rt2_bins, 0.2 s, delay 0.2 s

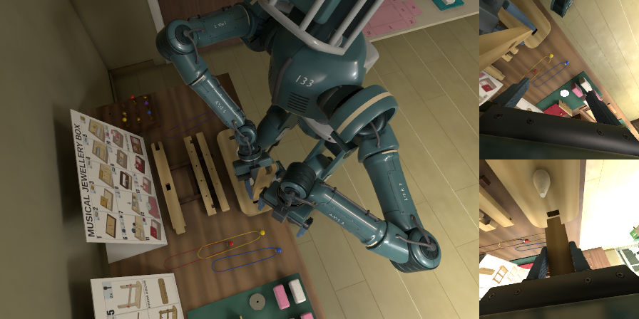R 312 153 116, 15 58 -80, -97 26 1, 39. L 335 282 243, 13 5 -99, -35 94 0, 110. Base. Camera 547 435 1097, -23 -38 -90, -84 54 -2

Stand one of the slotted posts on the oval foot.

0 128 128 120 128 128 128 186 128 128 128 128 128 128 0 128 128 128
